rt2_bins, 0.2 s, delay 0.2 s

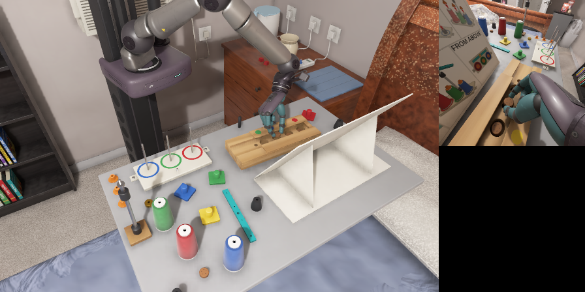R 565 205 54, 46 -9 -89, -18 -98 1, 9, tips 15 30 124, 15 63 125, 7 44 67, -10 41 59, -22 40 54. Base. Camera 1052 -483 754, -55 48 -68, 66 75 -1

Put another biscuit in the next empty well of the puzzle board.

0 128 128 128 128 128 128 226 128 125 128 128 131 128 128 128 128 128 128 127 128 128 128 128 128 128
